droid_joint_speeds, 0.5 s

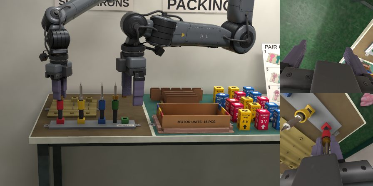R joints 51 5 -63 35 -64 -38 -32, 544 -107 119, 0 0 -100, 73 68 0, 21. L joints -7 -5 8 110 -18 -102 9, 383 254 205, 0 0 -100, 0 -100 0, 94. Torso joints 648. Base. Camera 736 1310 528, -32 -91 -27, -94 33 3

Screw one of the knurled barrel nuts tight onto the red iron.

[-0.23, -0.03, 0.65, 0.09, 0.11, -0.54, 1.52, 0.85, 0.00, 0.00, 0.00, 0.00, 0.00, 0.00, 0.00, 0.00, 0.000, 0.000, 0.000, 0.000]
